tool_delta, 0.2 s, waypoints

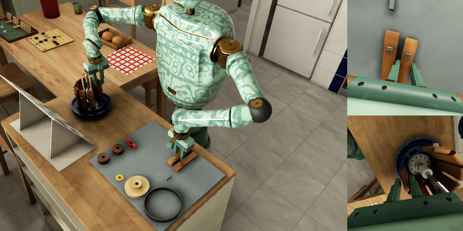R -337 899 1248, 1 100 0, -77 0 -64, 24. L 64 1011 885, 0 100 0, -70 0 71, 27. Base. Camera 1033, 2 66 75, 100 -4 0

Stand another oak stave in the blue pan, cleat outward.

R500500500500500500500 L500500499500500500473 B500500500
